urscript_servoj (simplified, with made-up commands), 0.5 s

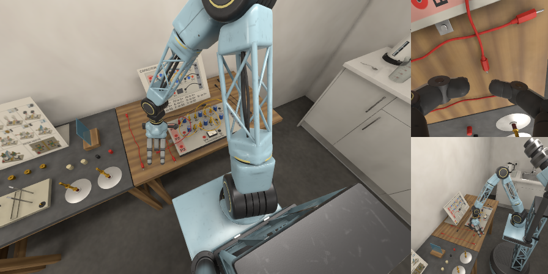R joints 17 29 42 130 -18 24 -123, 513 219 75, 0 21 -98, -95 32 7, 24, tips 0 -25 158, 30 125 157, 0 23 160, -30 125 157. Torso joints 510. Base. Camera 4 173 789, 51 -24 -83, -43 -90 0
servoj([0.2923, 0.4980, 0.7372, 2.2733, -0.3200, 0.4233, -2.1545])
rq_move(214)
set_thumb([0.000, -0.025, 0.158])
set_index([0.030, 0.125, 0.157])
set_middle([0.000, 0.023, 0.160])
set_ring([-0.030, 0.125, 0.157])
set_torso([0.510])
set_base([0.000, 0.000, 0.0000])

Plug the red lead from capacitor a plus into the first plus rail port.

servoj([0.2624, 0.5331, 0.6936, 2.2942, -0.3615, 0.3707, -2.1467])
rq_move(225)
set_thumb([0.000, -0.023, 0.158])
set_index([0.030, 0.125, 0.156])
set_middle([0.000, 0.021, 0.160])
set_ring([-0.030, 0.125, 0.158])
set_base([0.000, 0.000, -0.0004])
